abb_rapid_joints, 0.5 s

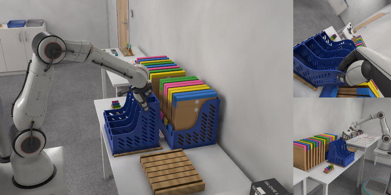R joints -16 15 106 44 46 -130, 618 287 276, 37 5 -93, 2 100 6, 0, tips 22 57 177, 34 76 178, 9 77 177, -14 61 80, -31 60 72. Torso joints 538. Base. Camera 229 -1006 958, 26 87 -42, 96 -29 0
MoveAbsJ [-16.3,15.0,106.4,44.1,45.9,-130.0], vmax, fine, tool0;
g_MoveTo 0.0;
Set_thumb [21.6,56.9,176.6];
Set_index [33.8,76.1,178.0];
Set_middle [8.5,77.2,177.4];
Set_ring [-14.0,61.1,79.5];
Set_little [-31.1,59.6,72.4];
Set_torso [537.7];
Set_base [0.0,0.0,0.0];

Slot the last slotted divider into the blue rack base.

MoveAbsJ [-16.3,15.1,106.3,44.0,46.0,-129.9], vmax, fine, tool0;
g_MoveTo 14.3;
Set_thumb [21.4,48.3,177.1];
Set_index [33.9,84.3,178.2];
Set_middle [8.8,85.0,177.8];
Set_ring [-14.0,58.6,83.0];
Set_little [-30.6,57.6,75.5];
Set_base [0.0,-0.1,0.0];
